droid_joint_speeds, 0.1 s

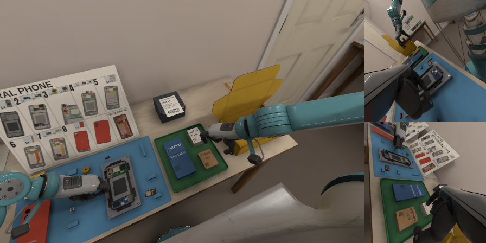R joints 76 81 -106 139 32 -40 45, 333 -242 100, 0 0 -100, 82 57 0, 40, tips 15 9 115, 15 85 116, 6 43 74. L joints 19 42 -31 111 74 -74 -54, 355 165 41, 0 -4 -100, -2 100 -4, 0, tips 17 -35 107, 19 -56 107, 6 -43 68. Torso joints 340. Base. Head -23 52. Camera 127 -29 587, 57 -24 -78, -39 -92 0

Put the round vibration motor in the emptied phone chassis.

[0.00, 0.00, 0.00, 0.00, 0.00, 0.00, 0.00, 0.58, 0.000, 0.000, 0.000, 0.000, 0.000, 0.000, 0.000, 0.000, 0.000, -0.04, -0.28, -0.32, 0.32, -0.53, 0.04, 0.46, 1.00, 0.000, 0.000, 0.000, 0.000, 0.000, 0.000, 0.000, 0.000, 0.000, 0.000, 0.000, 0.000, 0.00, 0.00, 0.00]
